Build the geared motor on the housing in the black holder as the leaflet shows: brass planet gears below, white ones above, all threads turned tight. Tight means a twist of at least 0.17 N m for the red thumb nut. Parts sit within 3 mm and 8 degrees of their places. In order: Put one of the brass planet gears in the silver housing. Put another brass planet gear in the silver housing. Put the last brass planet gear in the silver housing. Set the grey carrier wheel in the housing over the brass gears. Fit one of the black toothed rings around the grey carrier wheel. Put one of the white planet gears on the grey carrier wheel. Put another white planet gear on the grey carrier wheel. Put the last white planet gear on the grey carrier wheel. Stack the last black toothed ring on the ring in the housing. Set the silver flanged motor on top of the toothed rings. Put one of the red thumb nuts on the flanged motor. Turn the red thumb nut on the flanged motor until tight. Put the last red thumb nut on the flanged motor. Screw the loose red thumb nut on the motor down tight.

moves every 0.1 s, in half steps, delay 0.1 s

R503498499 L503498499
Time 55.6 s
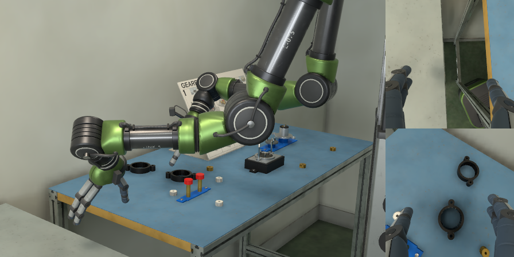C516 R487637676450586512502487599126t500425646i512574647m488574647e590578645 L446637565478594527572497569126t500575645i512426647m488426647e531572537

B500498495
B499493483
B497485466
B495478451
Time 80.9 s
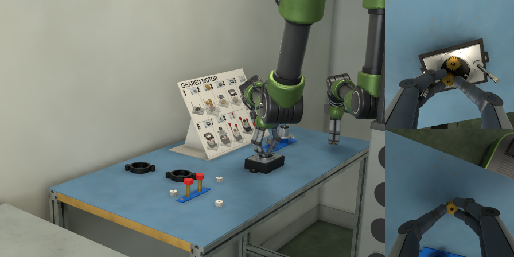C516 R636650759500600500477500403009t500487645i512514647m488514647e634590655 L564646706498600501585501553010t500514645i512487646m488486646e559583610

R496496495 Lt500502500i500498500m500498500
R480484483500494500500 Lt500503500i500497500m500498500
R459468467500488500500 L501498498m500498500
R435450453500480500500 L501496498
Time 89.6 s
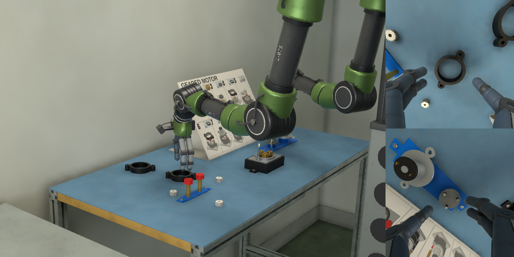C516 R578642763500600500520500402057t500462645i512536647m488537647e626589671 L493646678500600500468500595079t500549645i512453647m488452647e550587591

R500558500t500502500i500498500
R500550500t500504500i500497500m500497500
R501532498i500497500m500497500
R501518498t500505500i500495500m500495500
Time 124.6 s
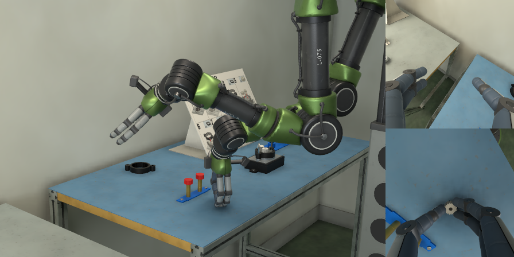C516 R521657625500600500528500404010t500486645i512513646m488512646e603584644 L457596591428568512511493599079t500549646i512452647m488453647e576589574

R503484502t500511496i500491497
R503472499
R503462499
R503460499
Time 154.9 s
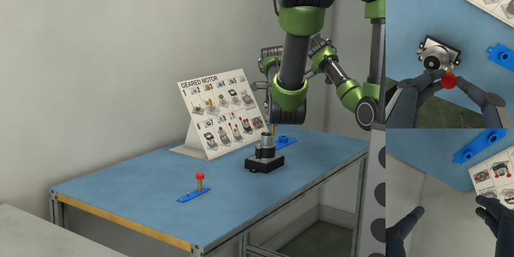C516 R615596765487568572403507476089t500446645i512553647m488553647e638597650 L571622718500600497532503595015t500517644i512484646m488485646e564586619

L501514498
L501510498
L499506497
L499502497
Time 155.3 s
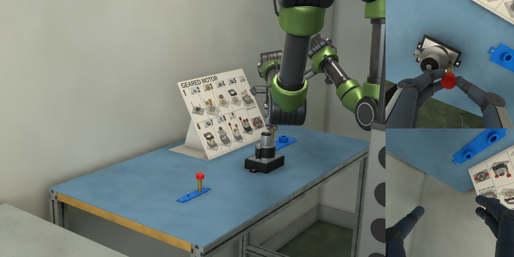C516 R615595765487568572403507476089t500446645i512553647m488553647e638597650 L571625718500600497532503595015t500517644i512484646m488485646e564586618

hold
hold
L500498496503538499500t500487495i500513495m500512495
L500496496506576499500t500486495i500514494m500513495
L500496496507604497500
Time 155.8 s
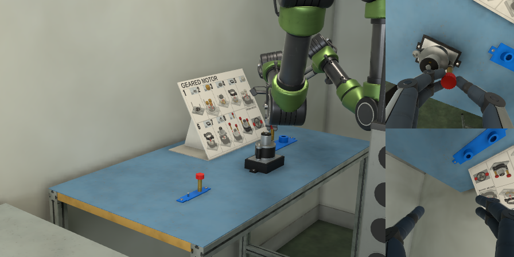C516 R615595765487568572403507476089t500446645i512553647m488553647e638597650 L571626718499600497536503593015t500517645i512485646m488485646e564586618

L500496496504612498500
L500496496501612498500
L502496497501614498500
L502496497501612498500
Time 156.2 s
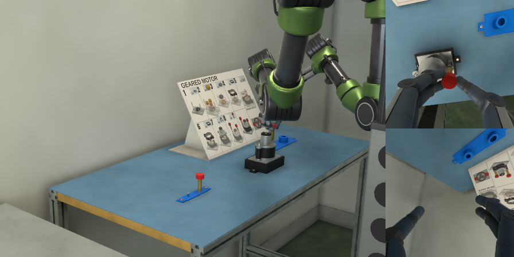C516 R615595765487568572403507476089t500446645i512553647m488553647e638597650 L571626718499600500584501554015t500517645i512485646m488486646e561583623

L502496497499612497500
L500496496498612499500
L502496497498606499500t500488496i500510497m500509497
L502496497500572500500t500496499i500503499m500503499
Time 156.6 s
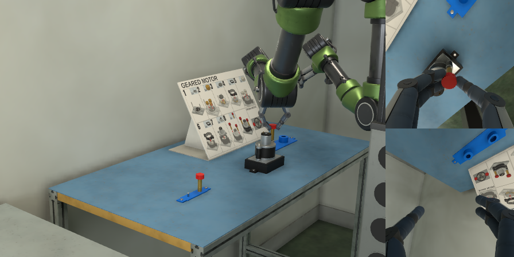C516 R614595765487568572403507476089t500446645i512553647m488553647e638597650 L571626718500600500599500489015t500517645i512485646m488486646e559576633

L502496497501524498500t500501500i500499500m500499500
L501498498500466500500t500502500i500498500m500498500
L501498498500420500500t500503500i500498500m500498500
L500498500500394500500
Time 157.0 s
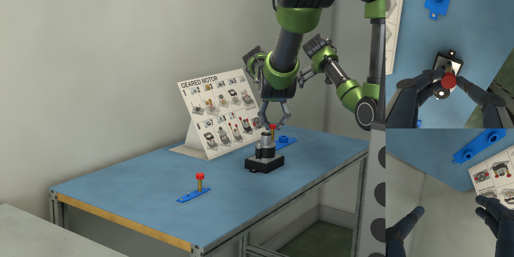C516 R615595765487568572403507476089t500446645i512553647m488553647e638597650 L571626717500600500594500465019t500519645i512483647m488483647e560572637

L499498497500384500500
L499498497500382500500i500499500m500499500
L501500498502382501500i500498500m500498500
L501500498502382501500
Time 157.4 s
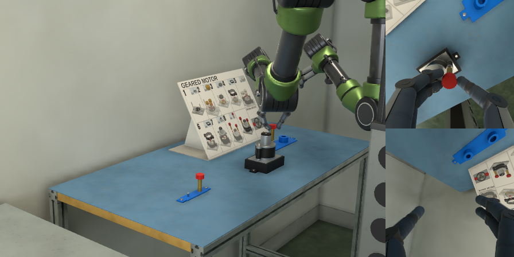C516 R615595764487568572403507476089t500446645i512553647m488553647e638597650 L571625718500600499595501530022t500521645i512481647m488482647e560580627

L501498498502382501500t500501500
L499498497503382499500m500499500
L501498498503390499500t500496500i500504500m500504500
L501498498503426499500t500497499i500503499m500502499
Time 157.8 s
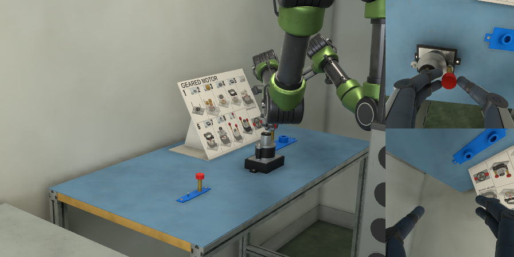C516 R615595765487568572403507476089t500446645i512553647m488553647e638597650 L571626718500600499552501585024t500521645i512480647m488480647e563586618

L501498498502474501500t500492498i500507498m500506498
L500500496500534500500t500487495i500510496m500511496
L500498496500580500500t500489496i500508497m500509497
L500498496500606500500i500508498m500508498
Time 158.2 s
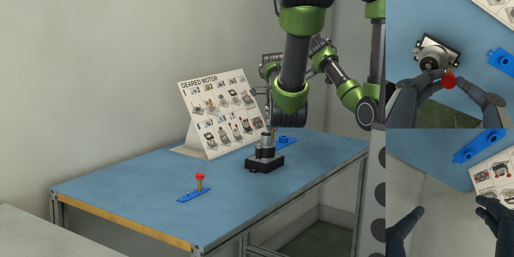C516 R615595765487568572403507476089t500446645i512553647m488553647e638597650 L571626718500600500529500596016t500517644i512484646m488484646e564587616

L500498496500616500500t500489496i500509498m500508498
R500498496 L500498496501618498500t500487495i500510497m500510497
L500498496501620498500t500485494i500511496m500511496
L500498496499620497500t500486494i500510496m500510496
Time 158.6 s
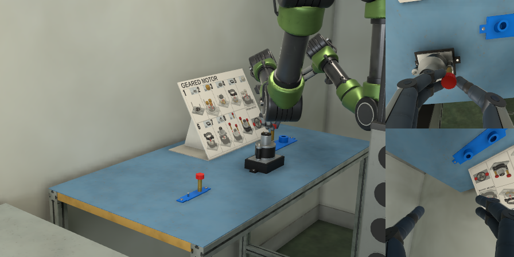C516 R615595765487568572403507476089t500446645i512553647m488553647e638597650 L571626718499600500581501558015t500517644i512485646m488485646e561583622

L500498496498620499500m500509497
L500498496498620499500t500487495i500509497
L500498496499612497500t500490497i500507498m500507498
L500496496499576497500t500497499i500502499m500502499
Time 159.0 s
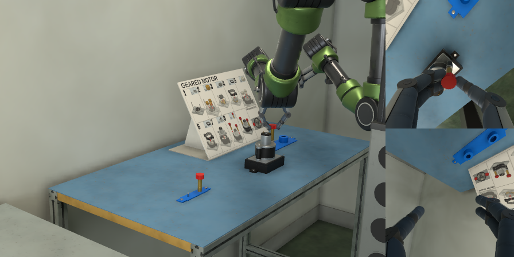C516 R615596765487568572403507476089t500446645i512553647m488553647e638597650 L571626718499600500600501490015t500517644i512485646m488485646e560576633

L500496496499528497500t500501500i500499500m500499500
L501498498500466500500t500502500i500498500m500498500
L501498498499420502500
L501498498500394500500
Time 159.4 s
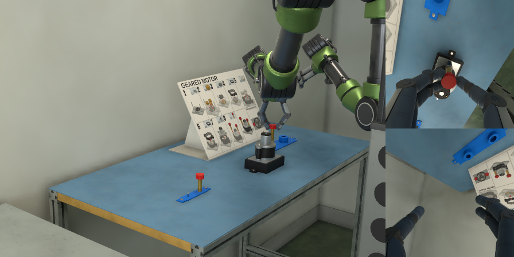C516 R614596765487568572403507476089t500446645i512553647m488553647e638597650 L571626718500600500594500465019t500519645i512483646m488483646e560572637

L500498496500384500500
L499500497500384500500
L501498498500382500500
L501498498502382501500
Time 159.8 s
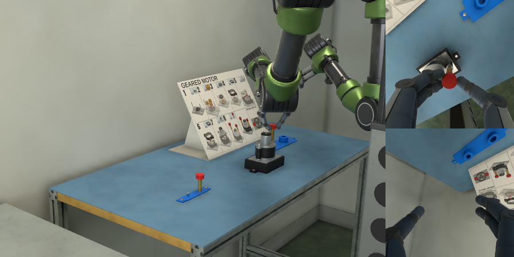C516 R615595764487568572403507476089t500446645i512553647m488553647e638597650 L571626718500600499595501531020t500520645i512482646m488482646e560580627

L501498498503382499500
L499498497503384499500
L499498497503390499500t500502501i500502501m500502501
L501498498502426501500t500496499i500504499m500503499
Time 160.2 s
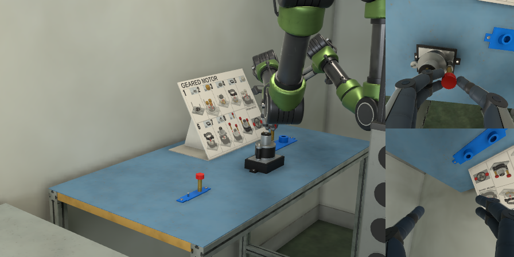C516 R615596765487568572403507476089t500446645i512553647m488553647e638597650 L571626718500600499552501585020t500520645i512482646m488482646e563586618

L501498498502474501500t500488496i500509497m500509497
L502500497500534500500t500483493i500512495m500512495
L502498497500578500500t500486494
L502498497500606500500t500486495i500512496m500511496
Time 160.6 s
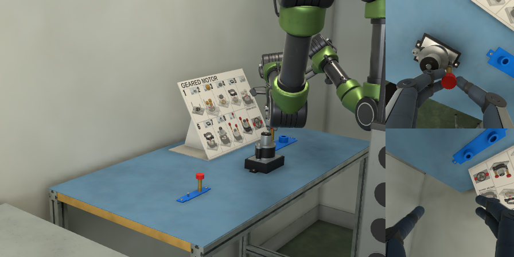C516 R615596765487568572403507476089t500446645i512553647m488553647e638597650 L571626718500600500529500596015t500517644i512485646m488485646e564587616

L502498497500616500500
L502498497501618498500i500511496
L500498496501618498500
L500498496501618498500
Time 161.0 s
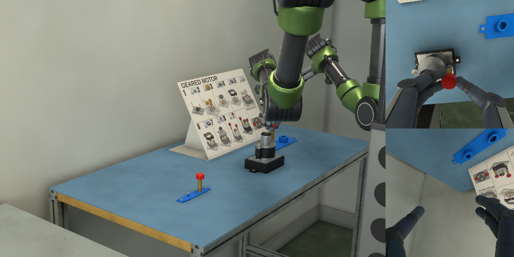C516 R615596765487568572403507476089t500446645i512553647m488553647e638597650 L571626718499600500582501558015t500517644i512485646m488485645e561583622

L500498496500618500500
L500498496498618499500
L500498496498612499500t500489496i500508497m500508497
L500498496499574497500t500496499i500503499m500503499
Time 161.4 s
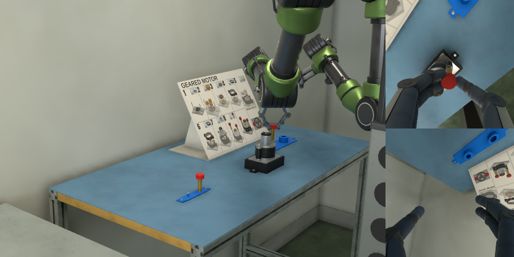C516 R615596765487568572403507476089t500446645i512553647m488553647e638597650 L571626718499600500600501490015t500517644i512485646m488485645e560576633

Lt500501500i500499500m500499500
L500498496500506500500t500502500i500498500m500498500
hold
hold
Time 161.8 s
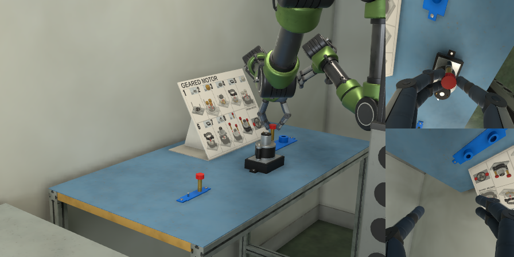C516 R615596765487568572403507476089t500446645i512553647m488553647e638597650 L571626718500600500591500459019t500519644i512483646m488483646e560571638

L499498497500498500500
hold
L499498497500492500500
L499498497500460500500
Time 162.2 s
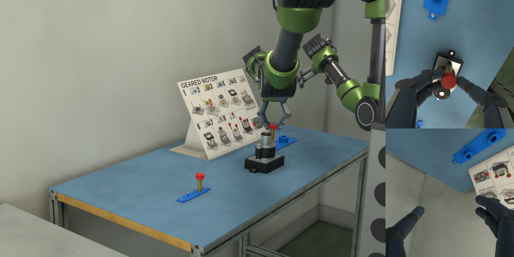C516 R615596765487568572403507476089t500446645i512553647m488553647e638597650 L571626718500600500592500460020t500519644i512482646m488482646e560571638

L499498497502422501500i500501500
L501498498502396501500
L501498498500386500500
L501498498501382498500
